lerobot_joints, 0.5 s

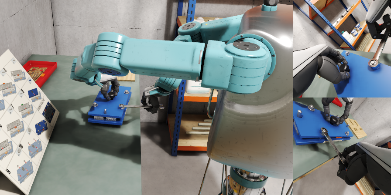R joints 79 1 -105 102 46 -109 140, 397 0 40, 0 0 -100, 80 -61 0, 0, tips 16 42 106, 23 50 108, 7 45 63. L joints 96 15 -129 57 1 42 81, 565 26 73, 1 -26 -96, -5 96 -26, 20, tips 15 -30 124, 26 -65 125, 7 -66 125. Torso joints 315. Base. Camera -35 855 635, 41 -77 -49, -87 -49 5
{"right_j1.pos": 79.1, "right_j2.pos": 1.1, "right_j3.pos": -104.7, "right_j4.pos": 101.6, "right_j5.pos": 46.3, "right_j6.pos": -108.8, "right_j7.pos": 140.2, "right_grip.pos": 0, "right_thumb_x.pos": 16.5, "right_thumb_y.pos": 42.0, "right_thumb_z.pos": 105.9, "right_index_x.pos": 22.7, "right_index_y.pos": 50.2, "right_index_z.pos": 107.8, "right_middle_x.pos": 6.6, "right_middle_y.pos": 44.9, "right_middle_z.pos": 63.1, "left_j1.pos": 96.3, "left_j2.pos": 14.9, "left_j3.pos": -129.1, "left_j4.pos": 57.1, "left_j5.pos": 1.3, "left_j6.pos": 41.9, "left_j7.pos": 81.3, "left_grip.pos": 21, "left_thumb_x.pos": 14.9, "left_thumb_y.pos": -29.9, "left_thumb_z.pos": 123.7, "left_index_x.pos": 26.0, "left_index_y.pos": -64.8, "left_index_z.pos": 125.4, "left_middle_x.pos": 6.7, "left_middle_y.pos": -65.8, "left_middle_z.pos": 125.1, "t1.pos": 315.3, "forward.pos": 0.0, "left.pos": 0.0, "turn_left.pos": 0.0}

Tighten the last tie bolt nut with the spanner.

{"right_j1.pos": 79.1, "right_j2.pos": 1.1, "right_j3.pos": -104.8, "right_j4.pos": 101.6, "right_j5.pos": 46.3, "right_j6.pos": -108.8, "right_j7.pos": 140.3, "right_grip.pos": 0, "right_thumb_x.pos": 18.3, "right_thumb_y.pos": 48.5, "right_thumb_z.pos": 102.6, "right_index_x.pos": 20.9, "right_index_y.pos": 44.2, "right_index_z.pos": 103.8, "right_middle_x.pos": 6.6, "right_middle_y.pos": 44.7, "right_middle_z.pos": 63.4, "left_j1.pos": 98.6, "left_j2.pos": 15.8, "left_j3.pos": -129.6, "left_j4.pos": 59.8, "left_j5.pos": 1.2, "left_j6.pos": 41.2, "left_j7.pos": 82.9, "left_grip.pos": 27, "left_thumb_x.pos": 14.7, "left_thumb_y.pos": -26.5, "left_thumb_z.pos": 124.3, "left_index_x.pos": 26.0, "left_index_y.pos": -67.4, "left_index_z.pos": 125.6, "left_middle_x.pos": 6.3, "left_middle_y.pos": -69.3, "left_middle_z.pos": 125.6, "t1.pos": 315.3, "forward.pos": 0.0, "left.pos": 0.0, "turn_left.pos": 0.0}
